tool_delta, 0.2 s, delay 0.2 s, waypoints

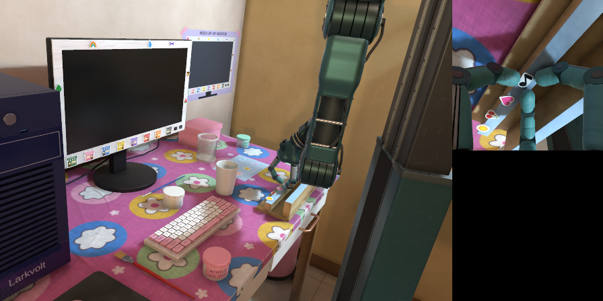R 264 511 1053, 0 100 0, 90 0 -43, 21, tips 0 -19 137, 16 9 137, -16 9 136. Base. Camera 548, 4 36 93, 99 -11 0

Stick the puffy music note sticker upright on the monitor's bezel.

R501501501500500500499t500499499i500500499m501500499 B501500500
